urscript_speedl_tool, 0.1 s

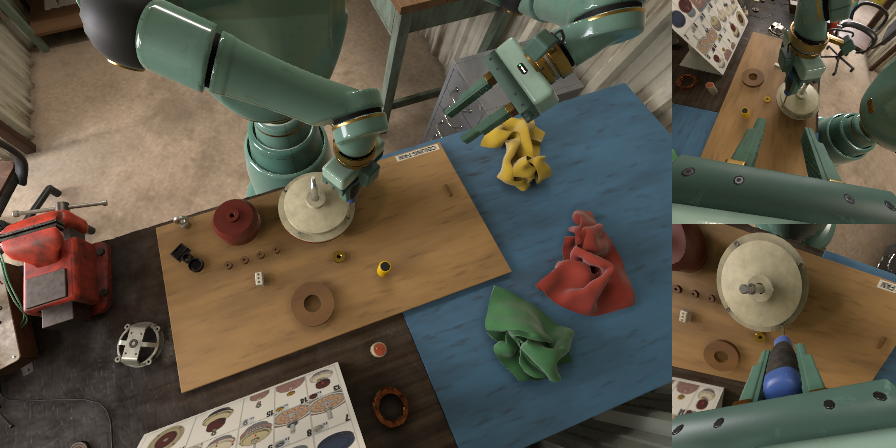R 31 584 315, 0 100 0, 66 0 75, 29. L 207 441 360, -67 70 -23, -33 0 95, 45. Base. Camera 801, 0 93 38, 100 0 0

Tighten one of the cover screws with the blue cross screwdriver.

speedl(in_tool([-0.012, 0.007, -0.004, 0.04, 0.01, 2.00]), a=5) # right
rq_move(211) # right
speedl(in_tool([0.000, 0.000, 0.000, 0.00, 0.00, 0.00]), a=5) # left
rq_move(150) # left
set_base([0.000, 0.000, 0.00])
